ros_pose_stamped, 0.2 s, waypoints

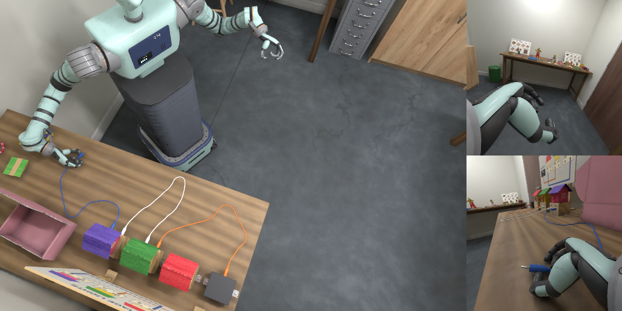R 137 -491 0, 26 72 -64, 94 -33 1, 15, tips 15 20 90, 14 59 91, 5 37 62. L 418 377 201, 60 -60 -53, -71 -71 0, 17, tips 14 -19 90, 14 -60 92, 5 -37 63. Base. Camera 948 -325 1210, -28 26 -92, 67 74 0
right_pose: {position: {x: 0.1367, y: -0.4908, z: -0.0003}, orientation: {x: -0.739, y: -0.524, z: -0.347, w: 0.243}}
right_gripper: {position: 0.0153}
right_thumb: {thumb_x: 0.0145, thumb_y: 0.0199, thumb_z: 0.0904}
right_index: {index_x: 0.0142, index_y: 0.0588, index_z: 0.0914}
right_middle: {middle_x: 0.0052, middle_y: 0.0368, middle_z: 0.0616}
left_pose: {position: {x: 0.4185, y: 0.3770, z: 0.2012}, orientation: {x: 0.808, y: -0.334, z: 0.448, w: 0.188}}
left_gripper: {position: 0.0170}
left_thumb: {thumb_x: 0.0140, thumb_y: -0.0188, thumb_z: 0.0904}
left_index: {index_x: 0.0139, index_y: -0.0598, index_z: 0.0916}
left_middle: {middle_x: 0.0049, middle_y: -0.0370, middle_z: 0.0629}
base: {forward: 0.0000, left: 0.0000, turn_left: 0.000}

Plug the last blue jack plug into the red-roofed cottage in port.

right_pose: {position: {x: 0.1365, y: -0.4895, z: -0.0034}, orientation: {x: -0.738, y: -0.523, z: -0.348, w: 0.244}}
right_gripper: {position: 0.0090}
right_thumb: {thumb_x: 0.0145, thumb_y: 0.0241, thumb_z: 0.0904}
right_index: {index_x: 0.0141, index_y: 0.0544, index_z: 0.0912}
right_middle: {middle_x: 0.0051, middle_y: 0.0368, middle_z: 0.0627}
left_pose: {position: {x: 0.4189, y: 0.3765, z: 0.2014}, orientation: {x: 0.808, y: -0.334, z: 0.448, w: 0.188}}
left_gripper: {position: 0.0173}
left_thumb: {thumb_x: 0.0140, thumb_y: -0.0181, thumb_z: 0.0906}
left_index: {index_x: 0.0140, index_y: -0.0599, index_z: 0.0914}
left_middle: {middle_x: 0.0054, middle_y: -0.0369, middle_z: 0.0636}
